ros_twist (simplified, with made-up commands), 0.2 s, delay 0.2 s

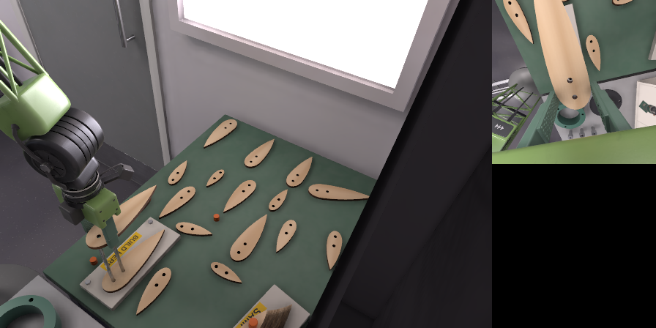R 604 -177 189, 0 0 -100, 78 -62 0, 55. Camera 814 -639 827, 11 71 -70, 99 -11 4

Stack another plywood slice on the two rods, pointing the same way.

twist: {linear: {x: 0.000, y: 0.000, z: -0.002}, angular: {x: 0.00, y: 0.00, z: -0.02}}
gripper: {position: 0.052}
